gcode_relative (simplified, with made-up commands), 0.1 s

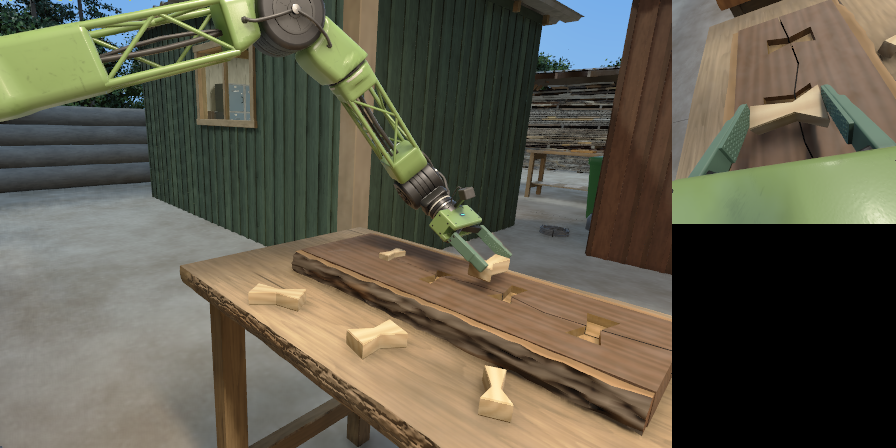R 1113 -128 975, 29 -79 -54, -94 -34 0, 93. Base. Camera 502 -739 1245, 37 90 -25, 93 -38 3

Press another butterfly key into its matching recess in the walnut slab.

G91 G1 X3.9 Y-10.6 Z-3.7 A0.0 B0.0 C0.0 S83.2
